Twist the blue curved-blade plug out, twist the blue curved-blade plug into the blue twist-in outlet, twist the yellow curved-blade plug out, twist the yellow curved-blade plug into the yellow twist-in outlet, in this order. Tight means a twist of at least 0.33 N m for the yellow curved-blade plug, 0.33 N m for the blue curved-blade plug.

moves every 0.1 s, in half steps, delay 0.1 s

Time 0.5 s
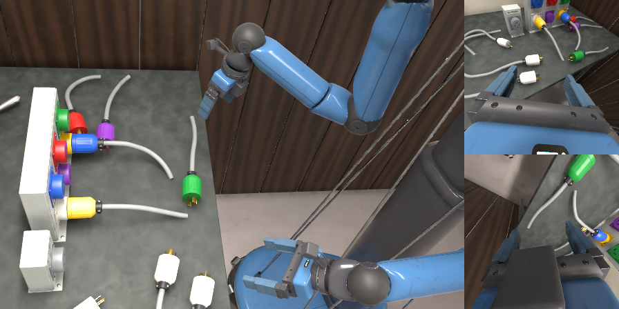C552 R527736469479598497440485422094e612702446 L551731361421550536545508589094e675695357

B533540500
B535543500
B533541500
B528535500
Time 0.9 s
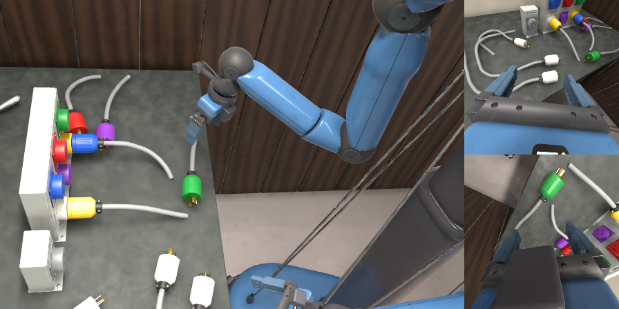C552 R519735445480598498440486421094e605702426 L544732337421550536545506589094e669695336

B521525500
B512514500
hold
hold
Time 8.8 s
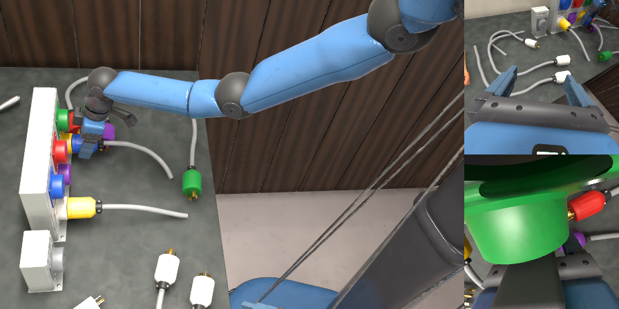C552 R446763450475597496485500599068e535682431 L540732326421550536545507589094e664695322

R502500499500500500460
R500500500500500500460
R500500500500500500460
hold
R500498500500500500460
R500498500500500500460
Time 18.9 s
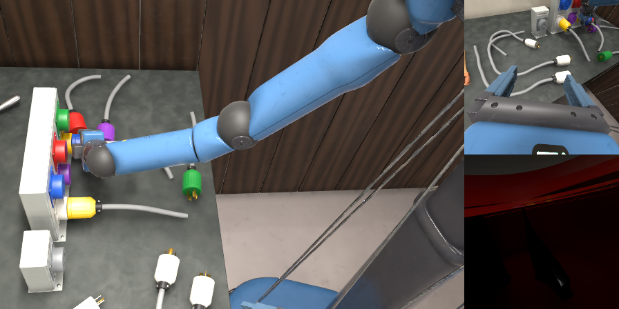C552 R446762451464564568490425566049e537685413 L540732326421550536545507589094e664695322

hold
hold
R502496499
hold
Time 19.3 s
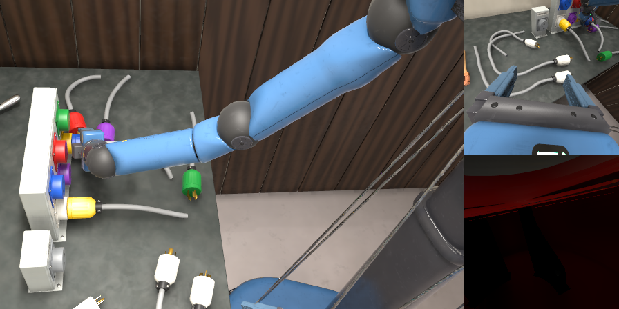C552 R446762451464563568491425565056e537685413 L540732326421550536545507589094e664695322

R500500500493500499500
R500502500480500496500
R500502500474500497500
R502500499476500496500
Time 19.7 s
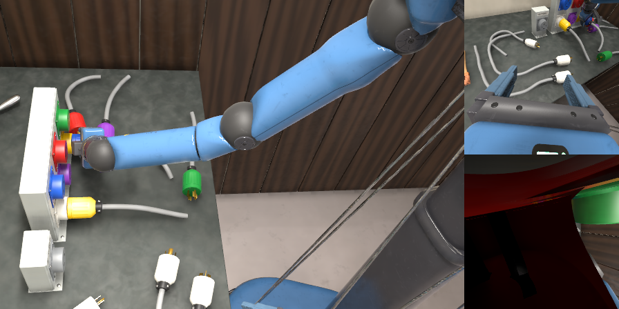C552 R446762451465570562490431572056e538687414 L540732326421550536545507589094e664695322

R502500499483500497500
hold
hold
hold
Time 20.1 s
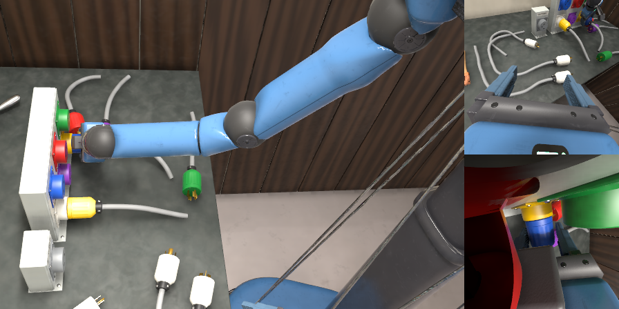C552 R446762451466576555488439578056e540688416 L540732326421550536545507589094e664695322

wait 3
R500500500
hold
R500500500
hold
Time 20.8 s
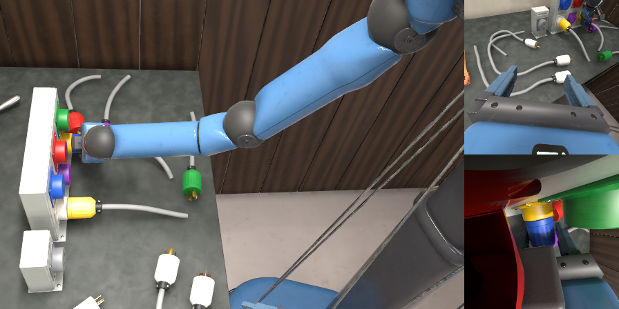C552 R446762451466576555488439578056e540688416 L540732326421550536545507589094e664695322

R501500502500500500460
R501500502498500501460
R500500500500500500460
R500498500500500500460
R500498500500500500490
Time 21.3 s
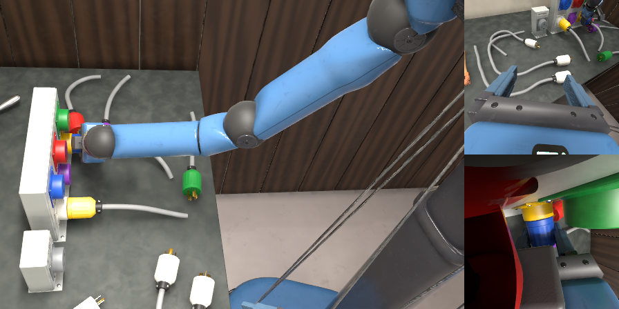C552 R446763451466577555489439578049e540688417 L540732326421550536545507589094e664695322

R501498502507500501490
R501496502514500502490
R501496502519500502500
R501496502521500501500
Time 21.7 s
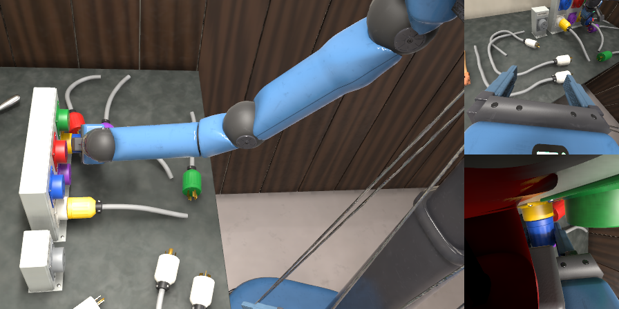C552 R446763451466574558489436576049e540687416 L540732326421550536545507589094e664695322

R501496502519500502500
R500498500517500503500
R500498500514500502500
R500496500
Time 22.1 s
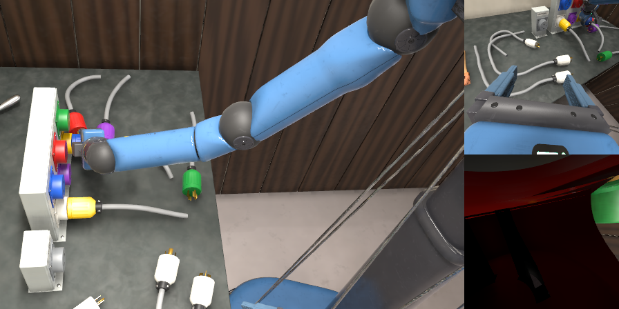C552 R446763451465566566490427568049e537686414 L540732326421550536545507589094e664695322

hold
hold
R510498502500500500500
R520498504497500499500
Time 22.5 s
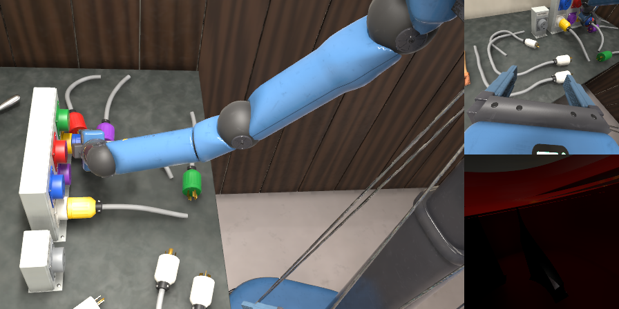C552 R446763451465565567490426566049e537685414 L540732326421550536545507589094e664695322

R529498504497500499500
R536498505
R542498505
R542494505
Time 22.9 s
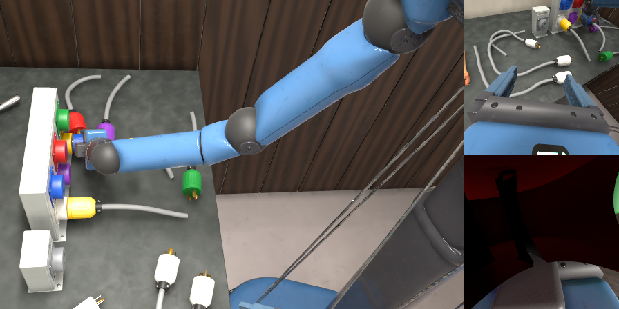C552 R448762452463566565490427568049e543689414 L539732326422550536545507589094e664695322

R530474503502500499500
R513448500504496498500
R511426495505494497500
R510410484505492497500
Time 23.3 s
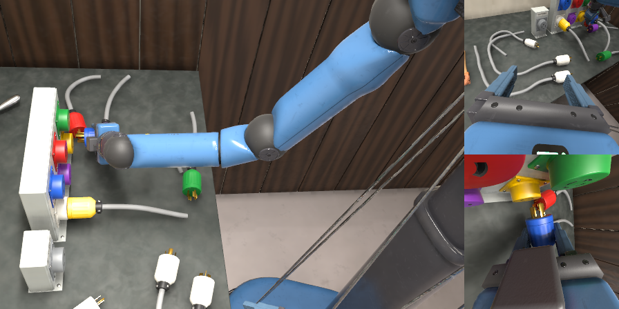C552 R455754452463565566488426566049e552694415 L540732326421550536546507589094e664695322

R514414458502494495500
R516430431499500494500
R517456408498504496500
R516482398497506499500
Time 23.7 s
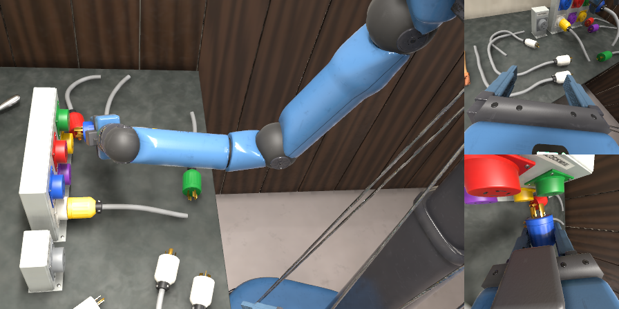C552 R457738441463566566484426566049e558697412 L540732326421550536545507589094e664695322

R514500394498506501500
R513506395499506503500
R512508404499504503500
R513508414497502504500
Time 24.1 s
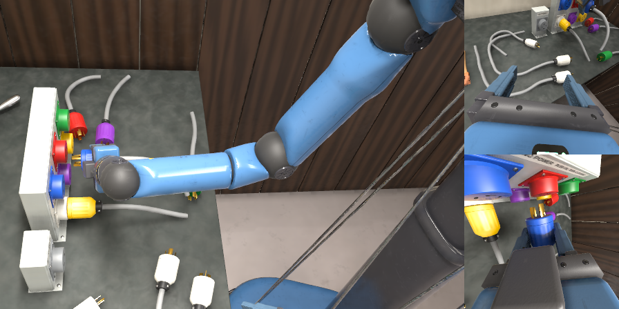C552 R460738418465566566488427567049e557696405 L540732326421550536545507589094e664695322

R507506430
R503504450499502503500
R494502474
R489500490
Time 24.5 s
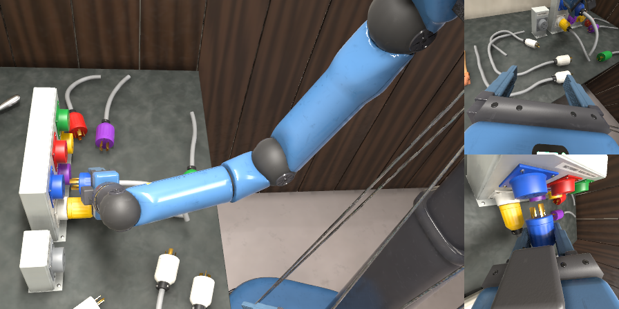C552 R462739405465566566491427568049e555694399 L540732326421550536545507589094e664695322

R488500497
hold
R498498501
R500498500
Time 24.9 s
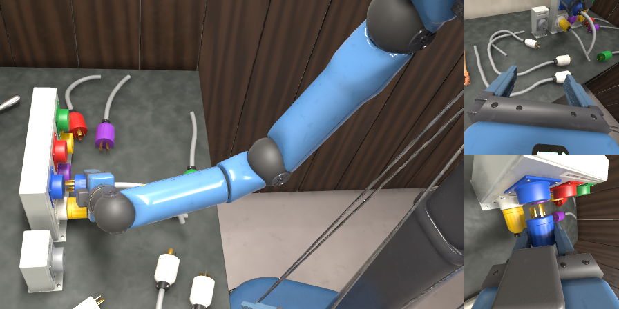C552 R460739405465566566490427568049e553693398 L540732326421550536545507589094e664695322

hold
hold
R502498499496498500500
R504498498493496499500
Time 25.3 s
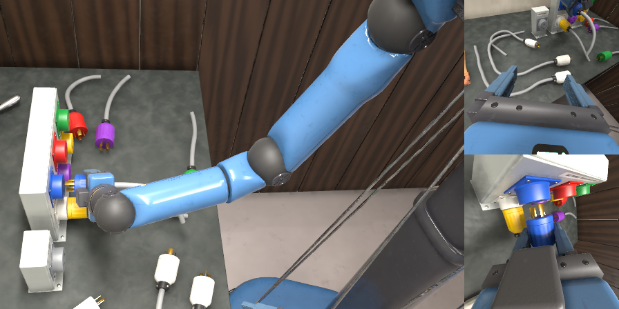C552 R460739404464566566490427568049e553693398 L540732326421550536545507589094e664695322

R504500498496496500500
R499500498
R495500498
R490498498
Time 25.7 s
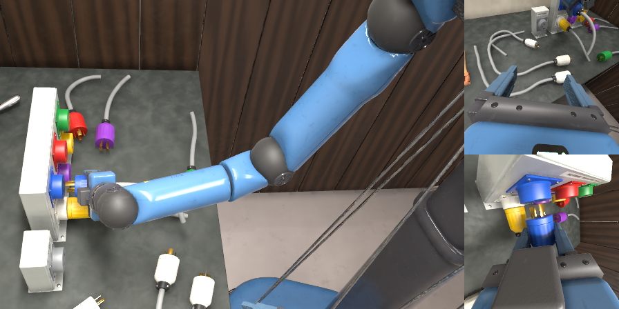C552 R459739404463568563489430570049e555694399 L540732326421550536545507589094e664695322

R486498498
R484498499
R490498498
hold
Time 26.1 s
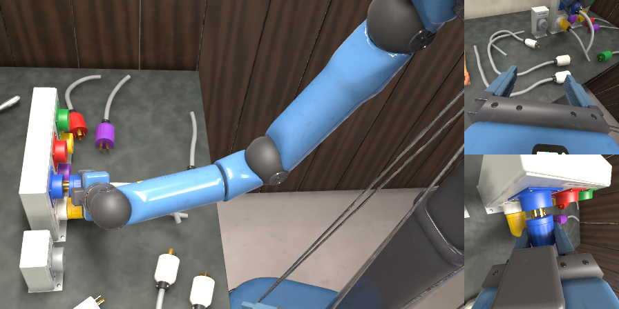C552 R456739404463568563489430570049e552692398 L540732326421550536545507589094e664695322

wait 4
R501498497
hold
hold
R485498496
R469498495503500501500
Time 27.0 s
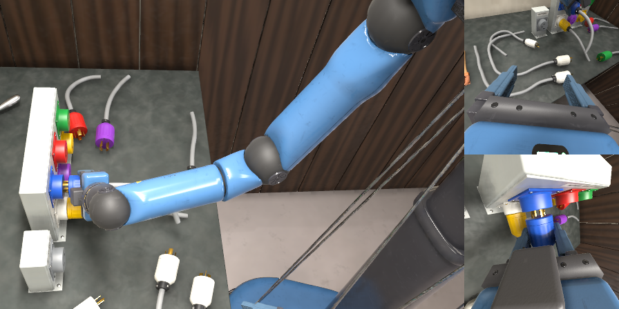C552 R456739404463568563489430570049e551692398 L540732326421550536545507589094e664695322

R466498494
R463496493
R466496494
hold
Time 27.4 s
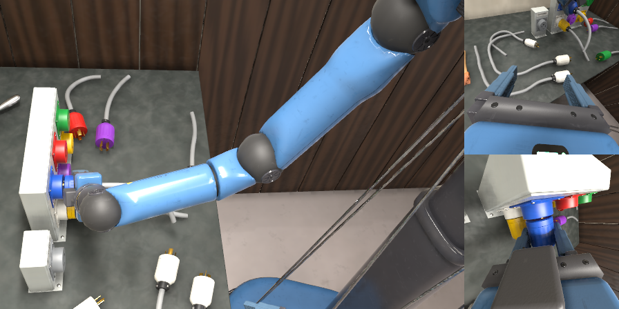C552 R453740403465568564489429569049e545689396 L541732326421550536545507589094e664695322

hold
hold
R488498497487496501500
R493500494473496499500
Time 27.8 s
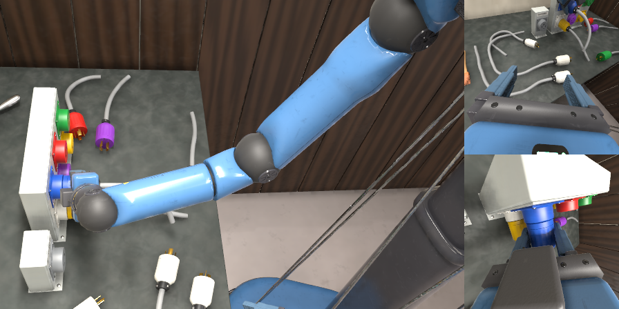C552 R452740403465568564490429569049e545688396 L540732326421550536545507589094e664695322

R498500496468498497500
R500500496467498496500
R500500496465498496500
R500500496464498495500
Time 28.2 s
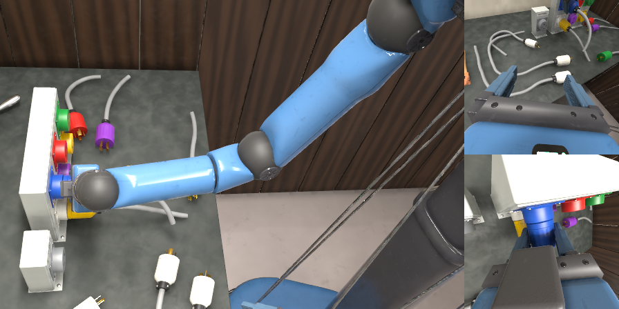C552 R452740403466580550488444582050e548691400 L540732326421550536545507589094e664695322

R501502497464500495500
R501502497469500495500
R501502497480500496500
hold
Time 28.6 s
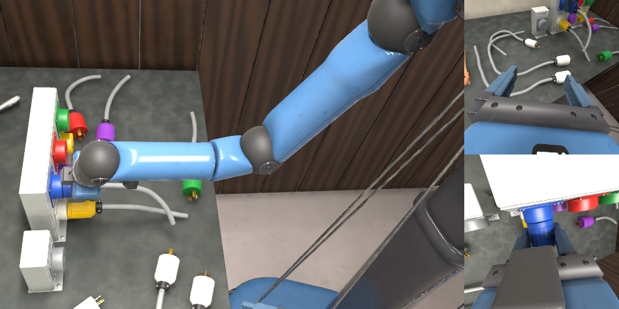C552 R452739402468590529486465593049e548692404 L540732326421550536545507589094e664695322

R502500499497500499500
hold
R502500499497500499500
R502500499489500496500
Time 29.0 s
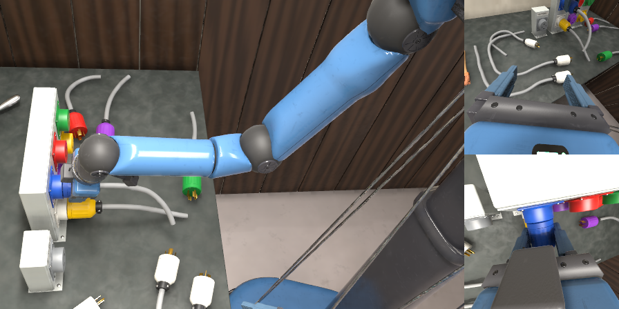C552 R452740402468591526486468594049e548692405 L540732326421550536545507589094e664695322

R502500499481502493500
R501500497477502493500
R501500497475500494500
R501500497474500497500
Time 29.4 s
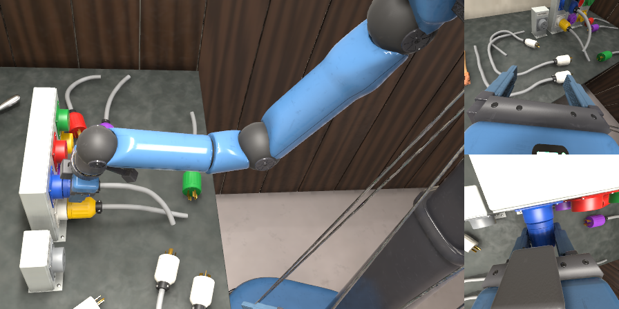C552 R452740402472594518486478596049e547691407 L540732326421550536545507589094e664695322

R501500497474500497500
R501500497474500497500
R501500497474500497500
R501500497474500497500
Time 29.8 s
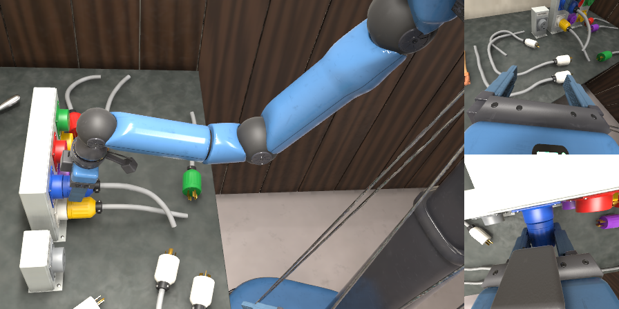C552 R452740402474597501485495599049e546691410 L540732326421550536545507589094e664695322

R501500497476500496500
hold
R499498498493500499500
hold
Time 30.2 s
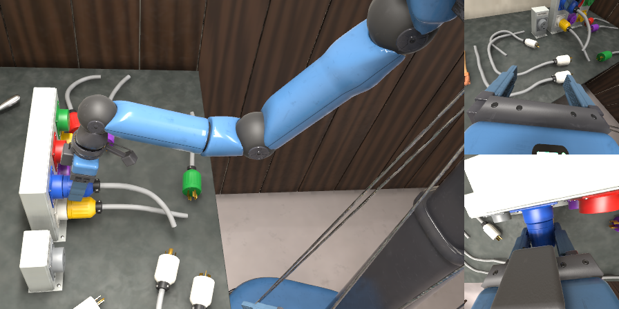C552 R452740401476596487486509599050e546691413 L540732326421550536545507589094e664695322

hold
R501500497483500497500
R501500497469500495500
R500500496463500495500
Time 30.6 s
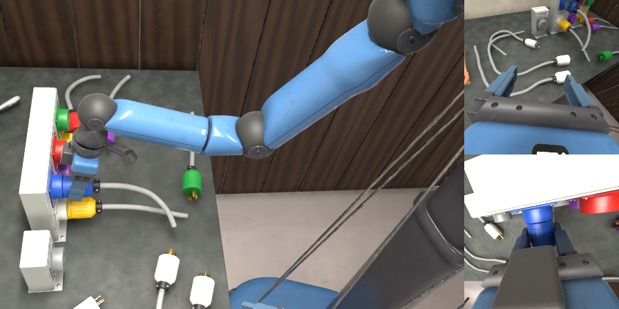C552 R452740401477596483486514598050e545691414 L540732326421550536545507589094e664695322

R501500497465502496500
R501498497464500495500
R500496496464500495500
R501496497474500497500
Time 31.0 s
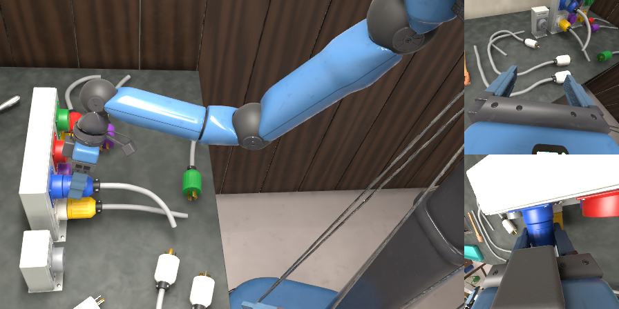C552 R452740401480589459487539591050e544690419 L540732326421550536545507589094e664695322

R501498497486500498500
R506498499493500499500
R511498499
R506498499499500498500
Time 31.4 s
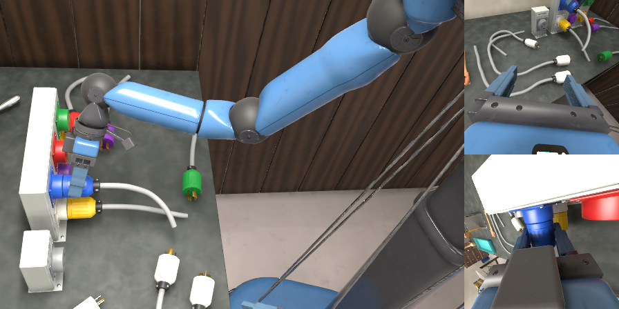C552 R452740400481584449487550586049e543689421 L540732326421550536545507589094e664695322

R501498497502500499500
hold
hold
hold
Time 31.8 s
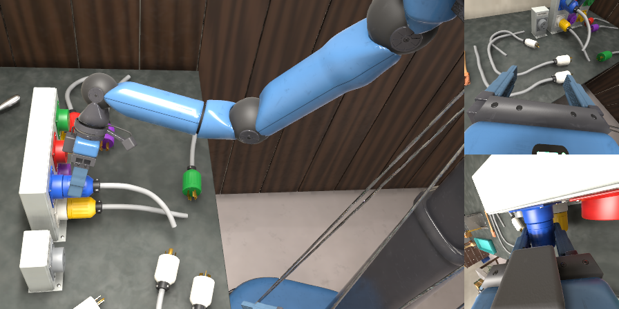C552 R452740400481584449487550586049e543689421 L540732326421550536545507589094e664695322

R502500499502500499510
R502500499502500499507
hold
hold
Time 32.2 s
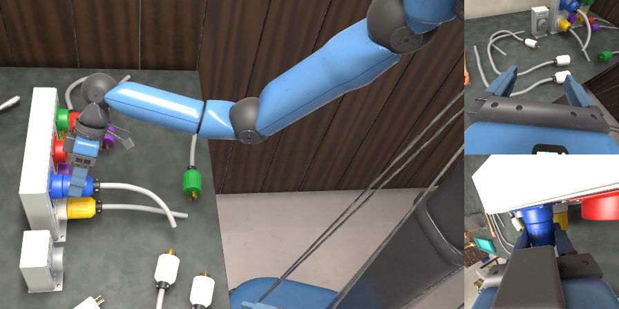C552 R452740400481584449487550586049e543689421 L540732326421550536545507589094e664695322

hold
hold
R500500500503500501500
R501502502513500505500
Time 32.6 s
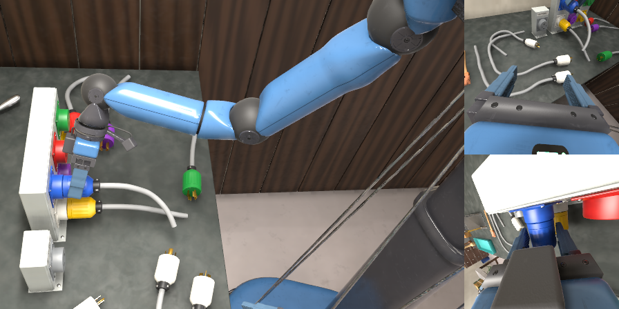C552 R453740400482584449487549586056e543689421 L540732326421550536545507589094e664695322

R504504503524502509500
R505504502529502511500
R504502503530502512500
R504502503530502512500
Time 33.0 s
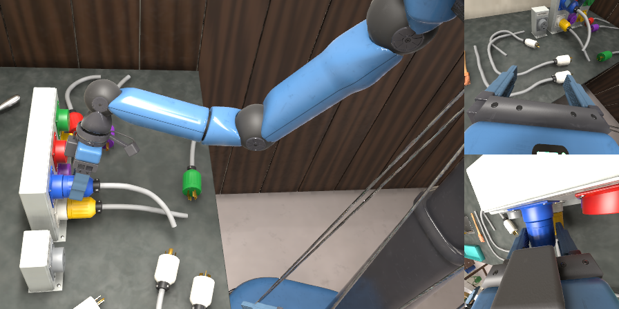C552 R453740401476590462486535593056e547692418 L540732326421550536545507589094e664695322

R504504505530500512500
R504504505530500512500
R504502505530502512500
R504500503530502512500
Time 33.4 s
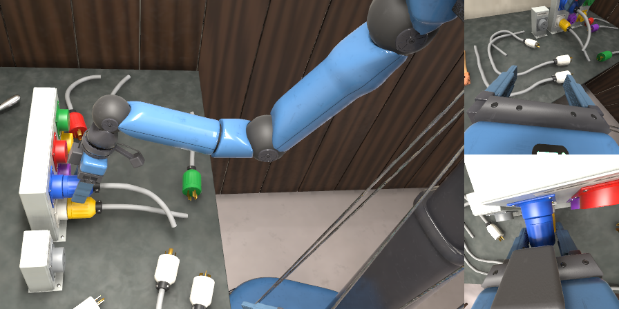C552 R454741401468593484484512598056e553695414 L540732326421550536545507589094e664695322

R505500502529502511500
R503500501525502510500
R503500501519500507500
R501500502511500504500
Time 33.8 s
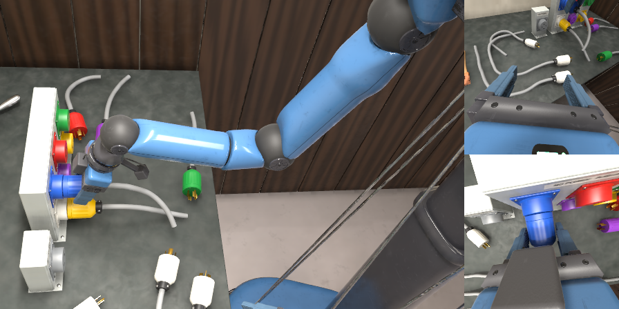C552 R455741402459591504486489598056e557696410 L540732326421550536545507589094e664695322

hold
hold
hold
hold
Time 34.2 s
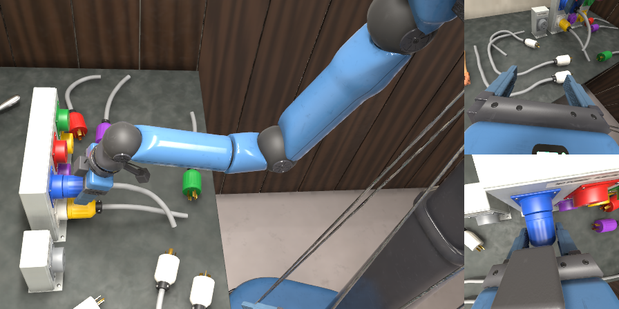C552 R455741402458590508486484598056e558697410 L540732326421550536545507589094e664695322

R502500499500500500460
R500500500500500500460
R500500500500500500460
hold
R502500499500500500490
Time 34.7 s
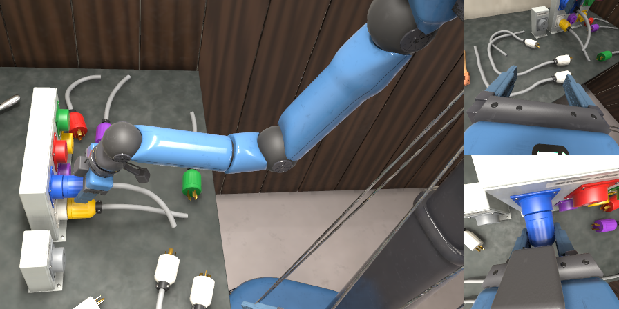C552 R455741402458590509486484598049e558697410 L540732326421550536545507589094e664695322

R502500499500500500490
R502500499497500499490
R502500499490500498500
R501500497483500497500
R501500497479500497500
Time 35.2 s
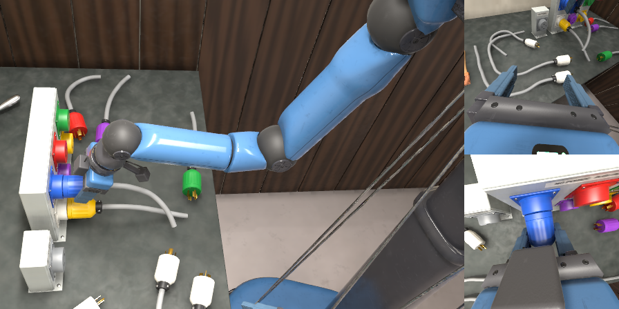C552 R455741402459591505486488598049e558697410 L540732326421550536545507589094e664695322

R501498497477500498500
R501498497474500497500
R501498497476500496500
R501498497484500499500
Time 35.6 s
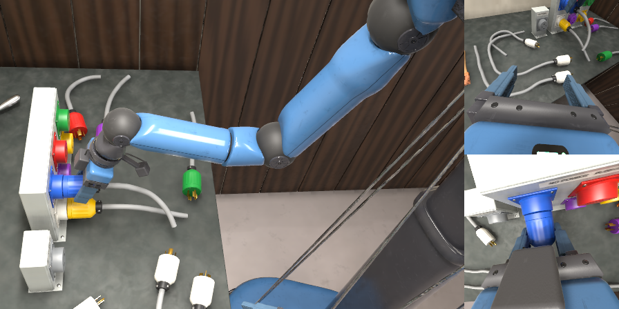C552 R455741402461591491485503599050e557697412 L540732326421550536545507589094e664695322

hold
hold
R501498497483500497500
R501498497471500496500
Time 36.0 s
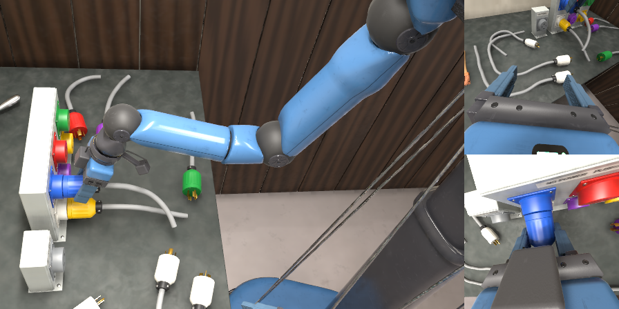C552 R455741402461591487485508599049e557697413 L540732326421550536545507589094e664695322

R501500497469500495500
R501500497474500497500
R501498497483500497500
R502498499490500498500
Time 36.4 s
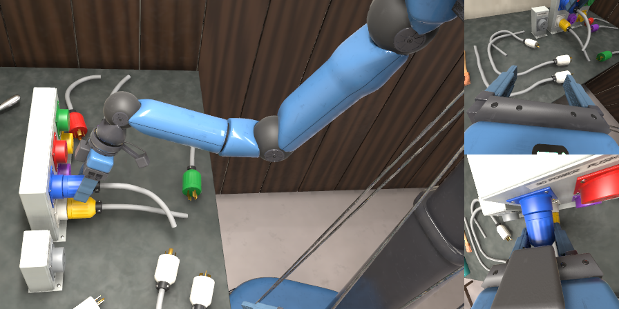C552 R455741401463588469486528595049e556696416 L540732326421550536545507589094e664695322

R500498500493500499500
R500498500491500500500
R500498500490500498500
R500500500490500498500
